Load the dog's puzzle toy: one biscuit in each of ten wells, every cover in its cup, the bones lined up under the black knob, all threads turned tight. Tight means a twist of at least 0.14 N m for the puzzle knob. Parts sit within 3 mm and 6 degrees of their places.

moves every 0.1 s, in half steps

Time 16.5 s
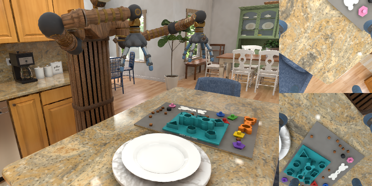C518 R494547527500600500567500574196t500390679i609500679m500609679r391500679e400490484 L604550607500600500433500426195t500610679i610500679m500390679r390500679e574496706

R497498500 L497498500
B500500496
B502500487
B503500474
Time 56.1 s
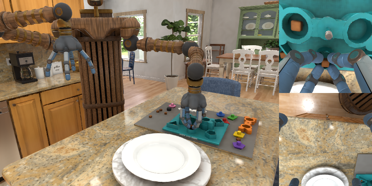C518 R412547494500600500598500520196t500390679i609500679m500609679r391500679e309491516 L566618479500600501596500526019t500519678i519500678m500481679r481500678e582529582

Lt500495498i492499496m499509496r507501497
L495498503t500498499i497500499m500503499r502500499
Lt500501500i501500500m500499500r499500500
Lt500501500i501500500m500499500
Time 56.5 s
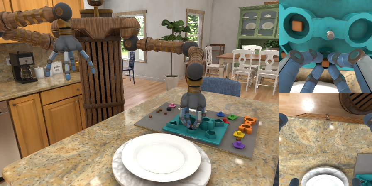C518 R412547494500600500598500520196t500390679i609500679m500609679r391500679e309491516 L565617479500600501596500526021t500520678i520500679m500480679r480500678e582529582

Lt500502499i502500499m500498499r498500499
hold
Lt500501500i501500500r499500500
Lm500498500
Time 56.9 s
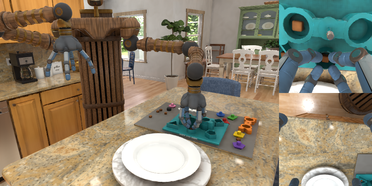C518 R412547494500600500598500520196t500390679i609500679m500609679r391500679e309491516 L565617479500600501596500526024t500522678i522500678m500478678r478501678e582529582

L498494502t500501501i501500501r499500501
L497474504r499500501
L497450508i501500500
L488432530500494500500t500501500e509466516
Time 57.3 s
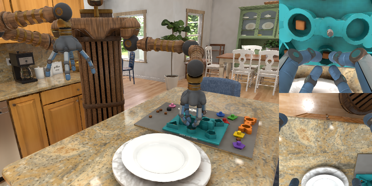C518 R412547494500600500598500520196t500390679i609500679m500609679r391500679e309491516 L565612480500600500596500526026t500523678i523500679m500477678r477501679e582527583

L477426559500490500500e519458538
L466442583500486500500r499500500e524472555
L462464599500484502500e525490564
L459486604502482502500e524500569
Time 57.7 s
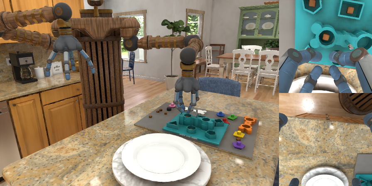C518 R412547494500600500598500520196t500390679i609500679m500609679r391500679e309490516 L559600496500600499593500536027t500524678i523500678m500477678r476501679e588519597

L458500606502482500500e520504567
L458510606502482500500e516506566
L456514606502480502500e513510563
L456520606502480502500e511518563
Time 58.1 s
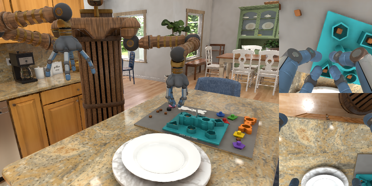C518 R412547494500600500598500520196t500390679i609500679m500609679r391500679e309491516 L552601515501600499588500547027t500524678i523500678m500477678r476501679e593518614

L459526604502482502500e509518563
L459534600502484502500
L463536593502484500500
L471534570502490500500
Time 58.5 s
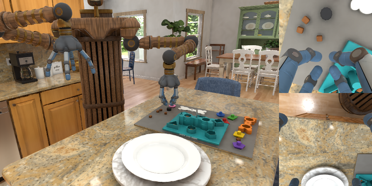C518 R412547494500600500598500520196t500390679i609500679m500609679r391500679e309491516 L543608540500600499580500560027t500524678i523500678m500476678r476501679e594522630

L480532545
L488520522
L495506507502500500500
hold
